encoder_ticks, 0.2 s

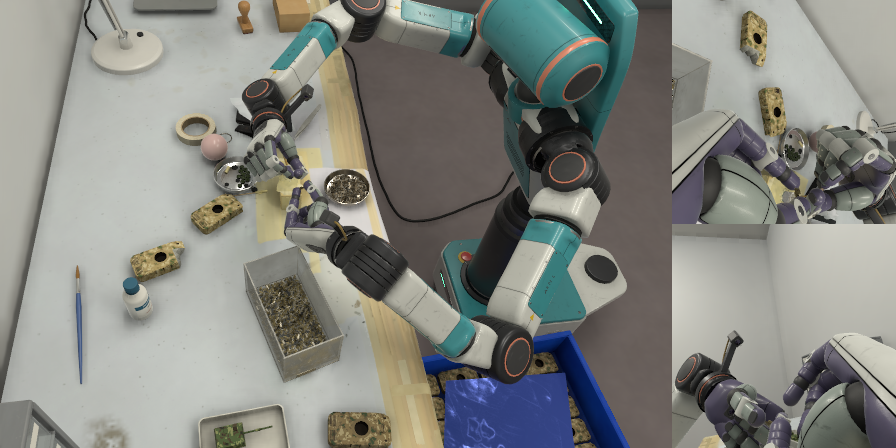R joints 121 16 -108 71 39 43 111, 632 180 930, -44 84 -32, 55 53 64, 1, tips 18 33 104, 18 63 105, 7 36 87, -9 31 78, -18 33 70. L joints 68 48 -11 98 102 -82 95, 621 200 921, -7 -100 -1, -74 4 67, 0, tips 19 -37 122, 21 -59 122, 6 -29 83, -8 -25 78, -19 -28 75. Torso joints 109. Camera 713 802 1636, -15 -59 -79, -99 15 8
3426,2230,814,2854,2491,2538,3310,1,18,33,104,18,63,105,7,36,87,-9,31,78,-18,33,70,2827,2590,1928,3161,3209,1120,3127,0,19,-37,122,21,-59,122,6,-29,83,-8,-25,78,-19,-28,75,109

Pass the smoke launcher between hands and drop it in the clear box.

3442,2247,800,2826,2475,2579,3347,1,18,33,104,19,62,105,7,37,87,-9,32,78,-18,33,71,2845,2604,1920,3149,3202,1100,3121,0,20,-39,122,21,-57,121,6,-28,83,-8,-26,79,-16,-28,74,109
